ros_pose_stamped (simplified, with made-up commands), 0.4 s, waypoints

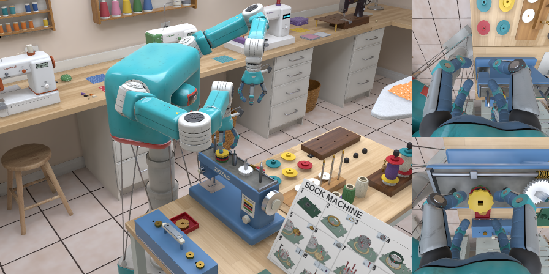R 318 -130 273, 1 0 -100, 20 -98 0, 61, tips 0 -37 123, 37 0 123, 0 37 123, -37 0 123. L 367 107 362, 0 0 -100, 98 19 1, 41, tips 0 27 123, 28 0 124, 0 -27 123, -28 0 123. Base. Camera 702 -1425 1058, -29 83 -49, 95 33 0
right_pose: {position: {x: 0.3177, y: -0.1301, z: 0.2725}, orientation: {x: -0.995, y: -0.101, z: -0.006, w: 0.002}}
right_gripper: {position: 0.0609}
right_thumb: {thumb_x: 0.0000, thumb_y: -0.0373, thumb_z: 0.1230}
right_index: {index_x: 0.0367, index_y: 0.0000, index_z: 0.1231}
right_middle: {middle_x: 0.0000, middle_y: 0.0371, middle_z: 0.1231}
right_ring: {ring_x: -0.0366, ring_y: 0.0000, ring_z: 0.1229}
left_pose: {position: {x: 0.3670, y: 0.1068, z: 0.3624}, orientation: {x: 0.635, y: 0.773, z: 0.003, w: 0.001}}
left_gripper: {position: 0.0412}
left_thumb: {thumb_x: 0.0000, thumb_y: 0.0272, thumb_z: 0.1232}
left_index: {index_x: 0.0275, index_y: 0.0000, index_z: 0.1236}
left_middle: {middle_x: 0.0000, middle_y: -0.0274, middle_z: 0.1233}
left_ring: {ring_x: -0.0275, ring_y: 0.0000, ring_z: 0.1228}
base: {forward: 0.0000, left: 0.0000, turn_left: 0.000}

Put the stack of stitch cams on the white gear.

right_pose: {position: {x: 0.3195, y: -0.1301, z: 0.2224}, orientation: {x: -0.995, y: -0.100, z: -0.001, w: 0.001}}
right_gripper: {position: 0.0613}
right_thumb: {thumb_x: 0.0000, thumb_y: -0.0370, thumb_z: 0.1230}
right_index: {index_x: 0.0363, index_y: 0.0000, index_z: 0.1231}
right_ring: {ring_x: -0.0361, ring_y: 0.0000, ring_z: 0.1228}
left_pose: {position: {x: 0.3672, y: 0.1069, z: 0.3624}, orientation: {x: 0.635, y: 0.773, z: 0.003, w: 0.001}}
left_thumb: {thumb_x: 0.0000, thumb_y: 0.0281, thumb_z: 0.1232}
left_index: {index_x: 0.0277, index_y: 0.0000, index_z: 0.1235}
left_middle: {middle_x: 0.0000, middle_y: -0.0273, middle_z: 0.1232}
left_ring: {ring_x: -0.0277, ring_y: 0.0000, ring_z: 0.1227}
base: {forward: 0.0001, left: 0.0000, turn_left: 0.000}
